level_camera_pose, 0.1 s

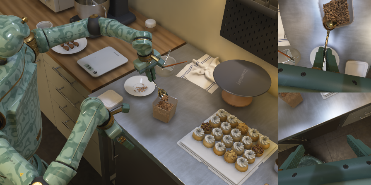R -43 1031 893, 42 87 25, 52 0 -86, 110. L 73 1046 1239, 22 97 7, -83 22 -51, 8. Camera 1195, 1 68 74, 100 -2 0
R489758473542587525552500414110 L518762560522597507417522449008

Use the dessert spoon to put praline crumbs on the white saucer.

L518760558522595523417531453000
